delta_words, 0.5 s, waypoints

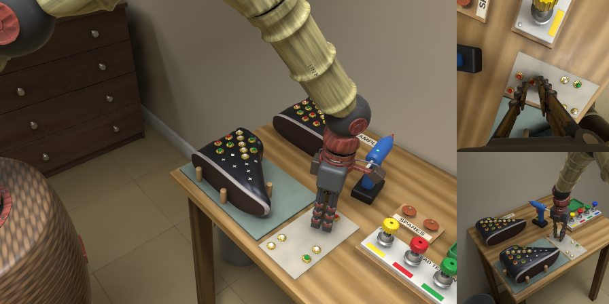R 217 668 592, 0 100 0, -44 0 -90, 24. Camera 694, 0 63 78, 100 0 0

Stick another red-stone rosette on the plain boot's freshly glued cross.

R right 1 down 2 tipaway 0 close 10
